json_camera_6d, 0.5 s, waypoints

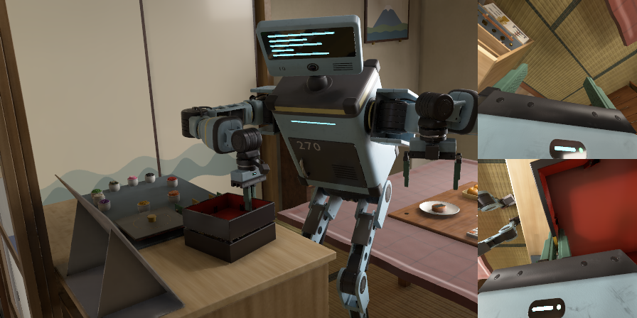R 35 146 1471, 6 97 22, -68 20 -70, 6. L 513 65 1268, 6 96 26, 92 4 -38, 110. Base. Camera 613, -6 -96 -26
{"right": {"position": [0.035, 0.146, 1.471], "rotation": [0.729, 0.106, -0.676, -0.682, 0.200, -0.704], "gripper": 0.006}, "left": {"position": [0.513, 0.065, 1.268], "rotation": [0.377, -0.261, 0.888, 0.924, 0.042, -0.380], "gripper": 0.110}, "base": [0.000, 0.000, 0.000]}

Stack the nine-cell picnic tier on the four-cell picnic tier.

{"right": {"position": [0.035, 0.151, 1.472], "rotation": [0.728, 0.138, -0.672, -0.684, 0.223, -0.695], "gripper": 0.000}, "left": {"position": [0.513, 0.065, 1.268], "rotation": [0.377, -0.261, 0.889, 0.924, 0.041, -0.380], "gripper": 0.110}, "base": [0.000, 0.000, 0.000]}
